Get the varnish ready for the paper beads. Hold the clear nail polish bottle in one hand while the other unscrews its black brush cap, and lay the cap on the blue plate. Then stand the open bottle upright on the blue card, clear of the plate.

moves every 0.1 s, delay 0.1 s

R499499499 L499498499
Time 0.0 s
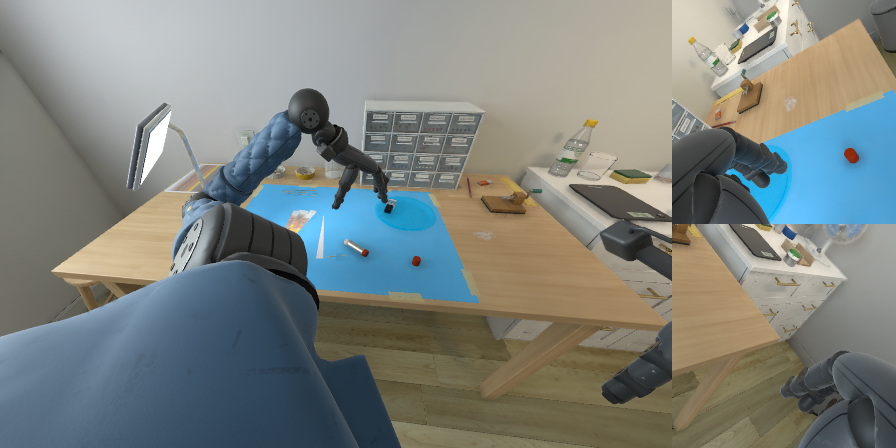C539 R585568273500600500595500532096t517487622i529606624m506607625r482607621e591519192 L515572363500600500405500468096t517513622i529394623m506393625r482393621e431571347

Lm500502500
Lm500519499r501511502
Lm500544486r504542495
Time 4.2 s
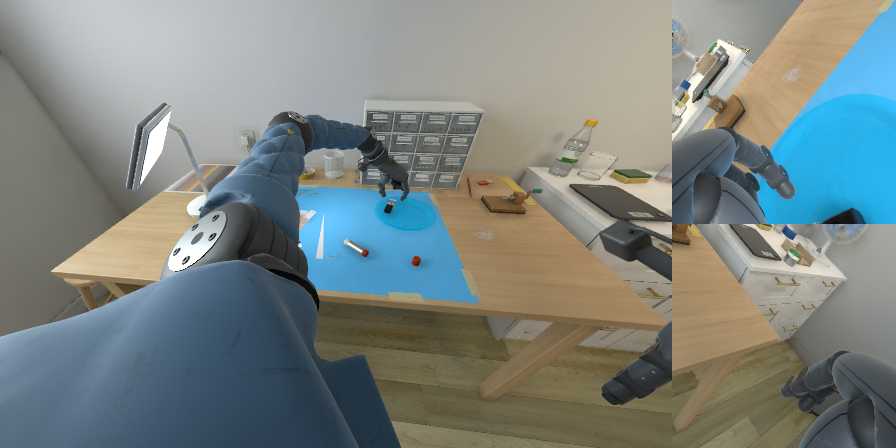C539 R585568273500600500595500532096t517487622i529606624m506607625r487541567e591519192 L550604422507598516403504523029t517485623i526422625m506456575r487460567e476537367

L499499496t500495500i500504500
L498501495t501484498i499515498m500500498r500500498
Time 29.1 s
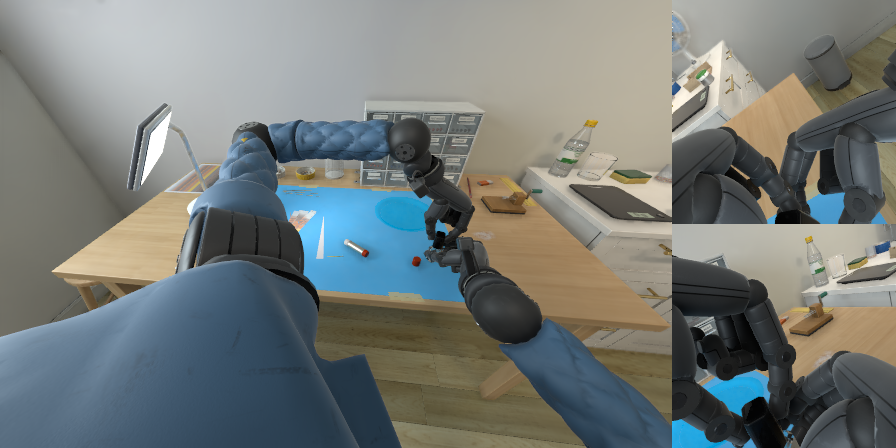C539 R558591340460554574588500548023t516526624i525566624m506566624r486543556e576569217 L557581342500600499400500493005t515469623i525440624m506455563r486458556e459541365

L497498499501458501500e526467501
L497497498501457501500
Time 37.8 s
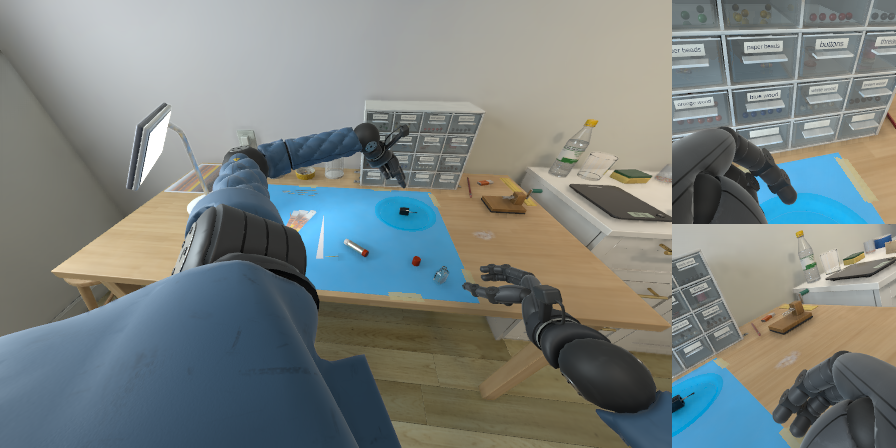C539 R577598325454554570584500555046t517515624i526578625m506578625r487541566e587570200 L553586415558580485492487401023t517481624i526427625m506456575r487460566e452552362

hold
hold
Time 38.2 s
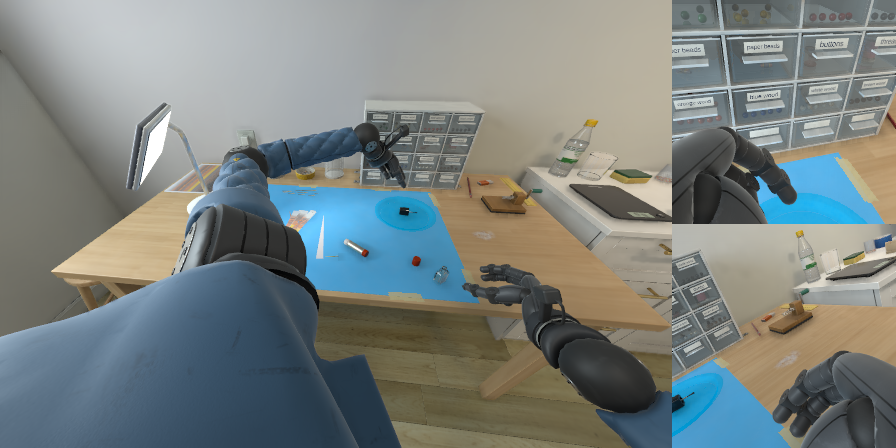C539 R577598325454554570584500555046t516515624i526578625m506578625r487541567e587570200 L553586415558580485492488401023t517481624i526427625m506456575r487460566e452552362

hold
hold
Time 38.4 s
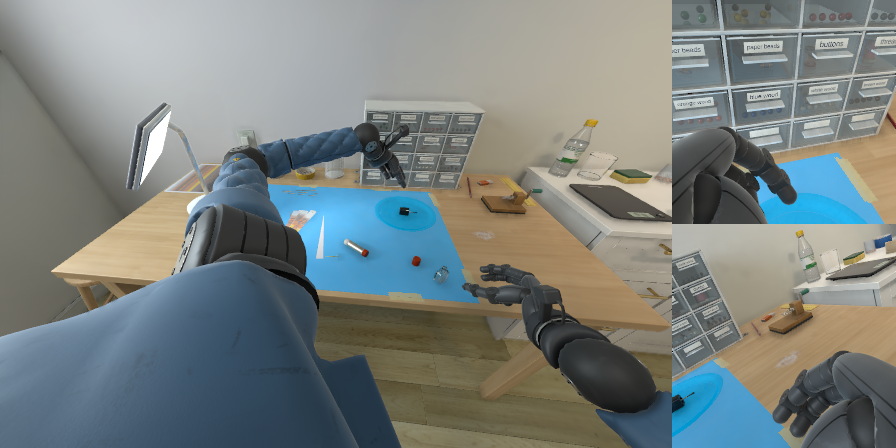C539 R577598325454554570584500555047t516515624i526578625m506578625r487541567e587570200 L553586415558580485492488401023t517481624i526427625m506456575r487460566e452552362

done
